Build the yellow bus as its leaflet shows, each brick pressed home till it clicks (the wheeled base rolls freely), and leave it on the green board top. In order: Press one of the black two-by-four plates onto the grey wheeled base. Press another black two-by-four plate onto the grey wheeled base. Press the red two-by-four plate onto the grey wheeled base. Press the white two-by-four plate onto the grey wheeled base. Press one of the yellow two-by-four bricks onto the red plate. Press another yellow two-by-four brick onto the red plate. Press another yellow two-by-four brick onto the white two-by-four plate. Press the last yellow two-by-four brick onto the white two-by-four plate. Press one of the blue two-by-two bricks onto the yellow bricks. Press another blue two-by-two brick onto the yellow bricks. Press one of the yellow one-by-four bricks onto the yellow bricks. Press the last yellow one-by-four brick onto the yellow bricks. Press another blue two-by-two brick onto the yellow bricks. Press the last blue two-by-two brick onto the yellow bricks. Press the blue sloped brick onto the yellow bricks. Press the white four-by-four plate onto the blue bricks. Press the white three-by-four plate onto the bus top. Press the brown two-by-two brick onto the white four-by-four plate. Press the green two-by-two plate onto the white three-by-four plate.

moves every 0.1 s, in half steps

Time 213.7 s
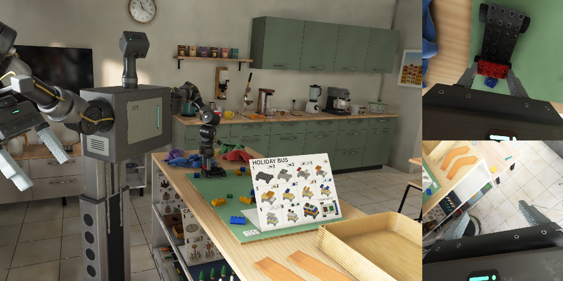C515 R429559385556583500492506401110e365512446 L502664692500600501535500406063e470558730

L497508499
L498512501
L500512500
L502510499
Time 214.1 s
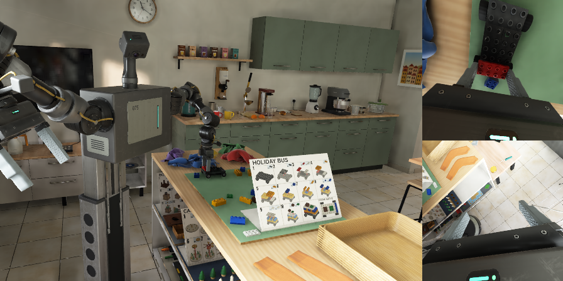C515 R429559385556583500492506401110e365512446 L502666692500600501535500406063e471559729

hold
L501502502
L501502502
hold
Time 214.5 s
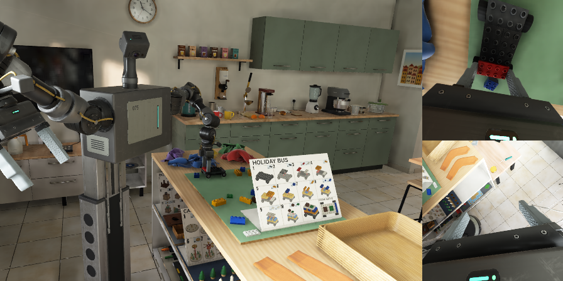C515 R429559385556583500492506401110e365512446 L502667692500600500535500406063e472559729

L502504499
L502504499
L502510499
L500514500498500501500
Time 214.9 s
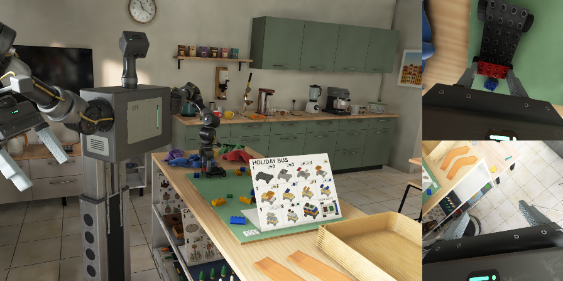C515 R429559385556583500492506401110e365512446 L502667692500600501535501406063e472559729

L500520500
L503526501
hold
hold
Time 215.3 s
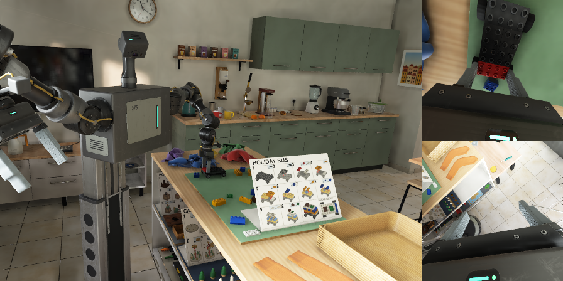C515 R429560385556583500492506401110e365512446 L502668692500600500535500406063e473560729

L501510502
L501502502
hold
L500500500500500500500
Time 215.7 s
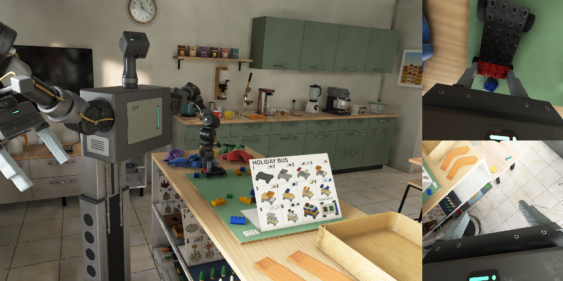C515 R429559385556583500492506401110e365512446 L503668692500600500535500406063e473559729

hold
hold
hold
hold
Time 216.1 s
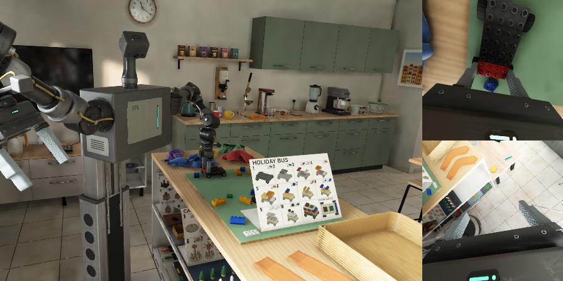C515 R429559385556583500492506401110e365512446 L502668692500600500535500406063e473559729

L500500500500500500510
L500500500500500500508
hold
hold
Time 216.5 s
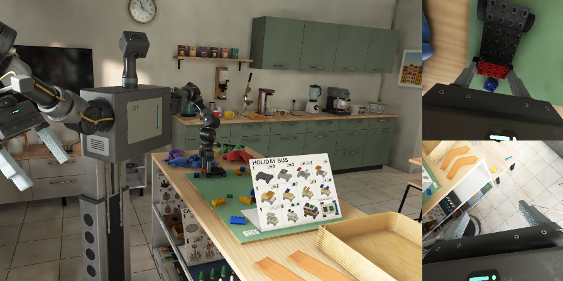C515 R429559385556583500492506401110e365512446 L502668692500600500535500406069e473559729

hold
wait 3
L498482501
L499462498
L504456485
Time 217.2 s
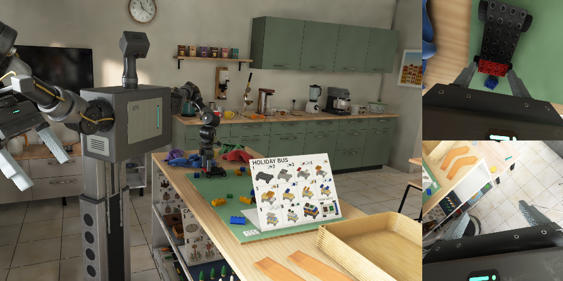C515 R429559385556583500492506401110e365512446 L502666692500600500535500406071e471558729

L511462469500500500472e518502497
L516470452501498502500e546512491
L522478434500498504500
L524492414499498507500
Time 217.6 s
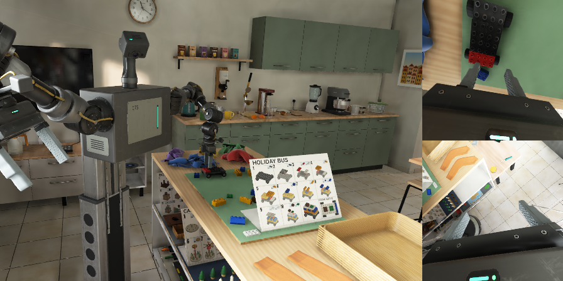C515 R429559385556583500492506401110e365512446 L505658683499600500536501407048e479559728

L524502398499498507500
L522506388499496507500
L518506386497496508500
L516506389499496507500
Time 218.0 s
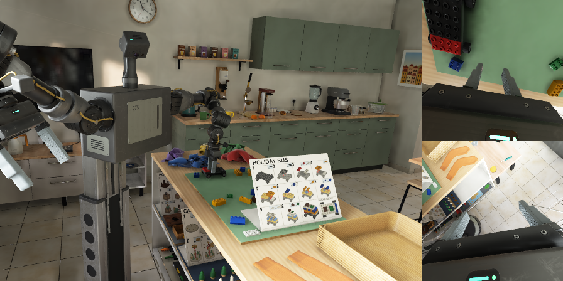C515 R429559385555583500492506401110e365512446 L510658661494600499538501408043e506565716

L514504390502496504500
L516502389e620526379
L517500386506498498500e623506360
L517498388508500494500e616484335
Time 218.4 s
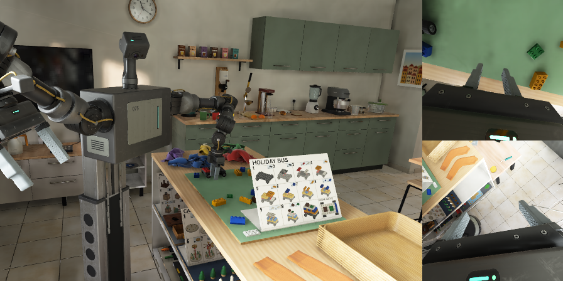C515 R429559385556583500492506401110e366512446 L513659638493600501540504408043e531570693

L515496387508500492500e602462317
L516496391509502490500e578460310
L517492393510502487500e554466311
Re500498500 L516490391512502486500e534460305
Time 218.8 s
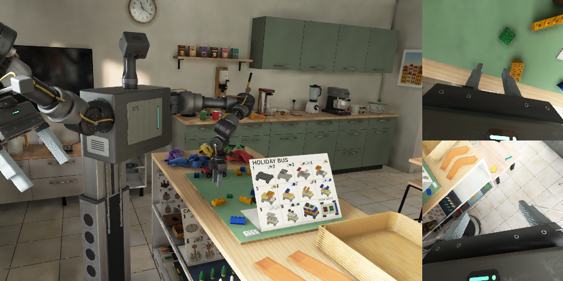C515 R429559385556583500492506401110e366512446 L517658616500600508539507408043e548563654

L515492392512502486500e512460310
L516492391512504486500e493468327
L516492391512504486500e476466336
L519494392512502488500e466470354
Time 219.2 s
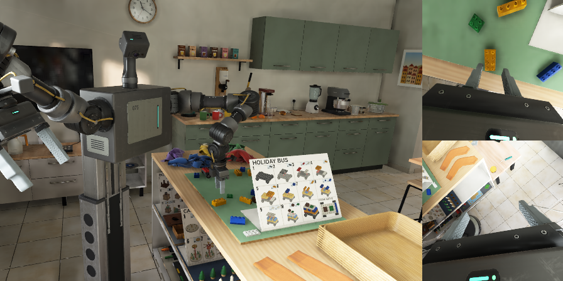C515 R429559385556583500492506401110e365512446 L519657596509598515539511408043e548556618

L523492390511502489500e460478371
L524496394509502490500e461490395
L529496394505502491500e463510414
L534502396
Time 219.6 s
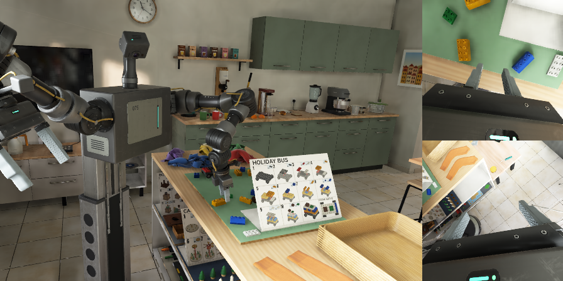C515 R429559385556583500492506401110e366512446 L525656571517596523538515409043e540553595

L539506398
L549512401493500505500
L555518409489500509500
L563526419482500514500
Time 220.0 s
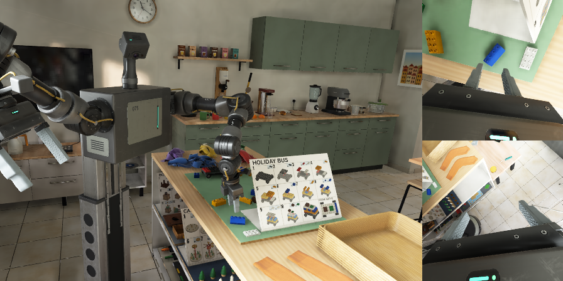C515 R429559385556583500492506401110e366512446 L534658551514597520538513409043e535557586

L569534427478500516500
L567538443477500517500
L557536456478500514500
L542530471482502510500
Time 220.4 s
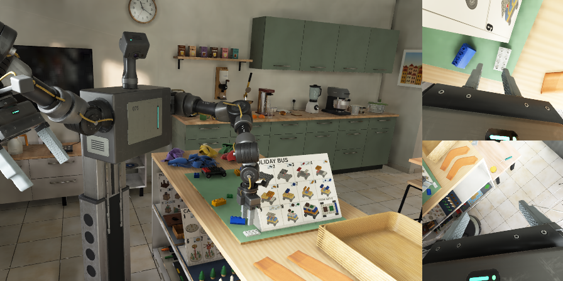C515 R429559385556583500492506401110e366512446 L547665538503600506537505407043e536565586

L532524482487502506500
L517514493
L506504499496500500500
hold
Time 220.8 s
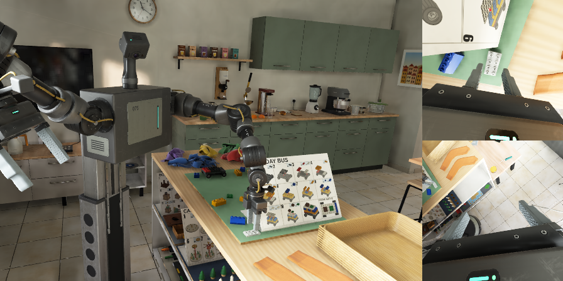C515 R429559385556583500492506401110e366512446 L551668535500600500536500407043e536568587

L501500502
hold
L500506500
L498516501
